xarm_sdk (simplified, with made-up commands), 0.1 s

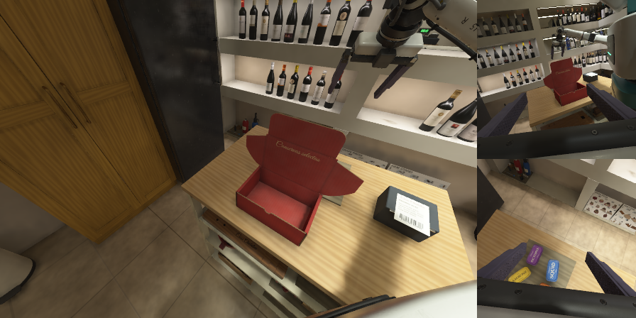R 586 -522 318, 40 -24 -88, -52 -85 0, 128. L 276 300 306, 38 -92 -7, -93 -38 -5, 128. Base. Head -14 42. Camera 151 -20 504, 72 -18 -67, -24 -97 0
right.set_servo_cartesian([586.2, -521.8, 318.5, 180.0, -27.9, -31.4])
right.set_gripper_position(850)
left.set_servo_cartesian([275.6, 300.2, 305.5, -145.2, -85.2, -102.7])
left.set_gripper_position(850)
base.move(0.0, 0.0, 0.0)
head.move(-13.9, 42.0)

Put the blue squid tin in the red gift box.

right.set_servo_cartesian([581.1, -520.3, 298.3, 179.4, -29.6, -31.1])
left.set_servo_cartesian([275.6, 300.0, 305.6, -144.8, -85.1, -103.0])
